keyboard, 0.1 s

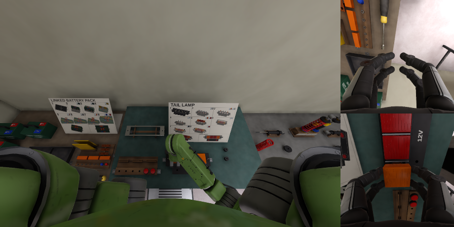R 26 741 166, 1 100 0, 1 0 -100, 53, tips 18 -35 146, 18 35 146, -18 34 146, -18 -35 146. L -587 694 -11, -15 99 0, 14 3 -99, 10, tips 18 13 146, 18 -13 146, -18 -13 146, -18 13 146. Base. Head 0 57. Camera 818, 0 84 55, 100 0 0

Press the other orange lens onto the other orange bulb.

R> f2 x15 L> x1
